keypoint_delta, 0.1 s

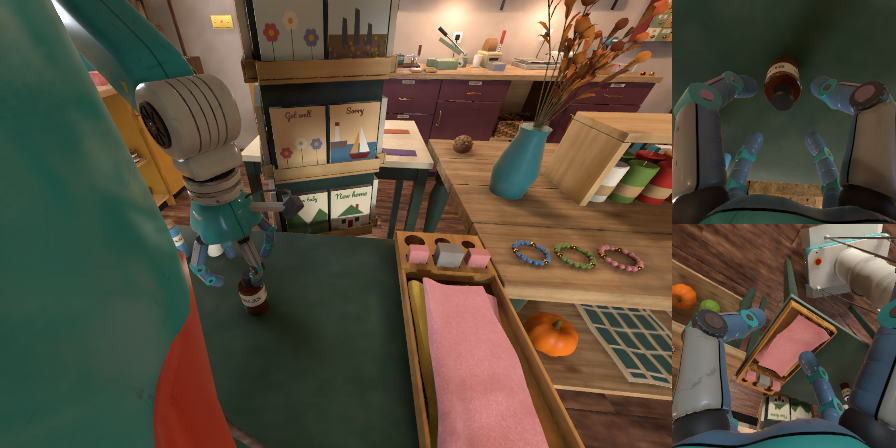R 330 84 -47, -1 100 1, -95 -1 30, 44, tips 0 -29 123, 96 0 109, 0 28 123, -95 0 110. L -141 285 264, 0 100 1, 70 1 -71, 61, tips 0 37 123, 37 0 123, 0 -37 124, -37 0 123. Base. Head 52 38. Camera 399, 0 62 79, 100 0 0

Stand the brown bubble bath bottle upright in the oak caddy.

R500500500504500498496500501t500500500i499500500m500500500r499500499 L500508501496500506506500496t500495500i495500500m500506500r505500500 B500500500
